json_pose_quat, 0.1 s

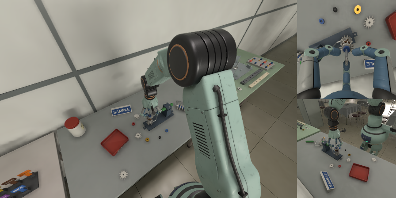R 476 15 138, -1 0 -100, 61 79 -1, 32, tips 0 -24 132, 21 12 132, -21 12 133. Base. Camera 46 182 754, 65 -24 -73, -35 -94 0
{"arm": {"position": [0.476, 0.015, 0.138], "rotation": [0.005, -0.325, -0.946, 0.003], "gripper": 0.032, "thumb": [0.000, -0.024, 0.132], "index": [0.021, 0.012, 0.132], "middle": [-0.021, 0.012, 0.133]}, "base": [0.000, 0.000, 0.000]}

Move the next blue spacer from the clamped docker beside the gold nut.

{"arm": {"position": [0.476, 0.015, 0.115], "rotation": [0.004, -0.325, -0.946, 0.003], "middle": [-0.020, 0.012, 0.132]}}
